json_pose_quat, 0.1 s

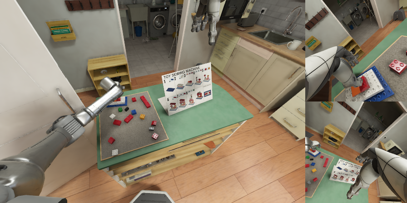R 581 -146 591, 0 0 -100, 99 16 0, 104, tips 9 -10 133, 25 112 135, 6 113 135, -11 113 131. L 812 304 71, 7 1 -100, -98 -16 -8, 50, tips 13 -18 134, 25 -85 136, 7 -84 135, -11 -43 71. Base. Camera 128 2 737, 67 3 -74, 4 -100 0
{"right": {"position": [0.581, -0.146, 0.591], "rotation": [0.000, 0.648, 0.761, 0.002], "gripper": 0.104, "thumb": [0.009, -0.010, 0.133], "index": [0.025, 0.112, 0.135], "middle": [0.006, 0.113, 0.135], "ring": [-0.011, 0.113, 0.131]}, "left": {"position": [0.812, 0.304, 0.071], "rotation": [0.029, -0.761, 0.648, -0.024], "gripper": 0.050, "thumb": [0.013, -0.018, 0.134], "index": [0.025, -0.085, 0.136], "middle": [0.007, -0.084, 0.135], "ring": [-0.011, -0.043, 0.071]}, "base": [0.000, 0.000, 0.000]}

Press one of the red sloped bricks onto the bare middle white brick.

{"right": {"position": [0.585, -0.145, 0.590], "rotation": [0.000, 0.648, 0.761, 0.001], "middle": [0.007, 0.113, 0.135]}, "left": {"position": [0.811, 0.303, 0.049], "rotation": [0.036, -0.764, 0.644, -0.031], "gripper": 0.055, "thumb": [0.012, -0.013, 0.135], "index": [0.025, -0.084, 0.136]}}
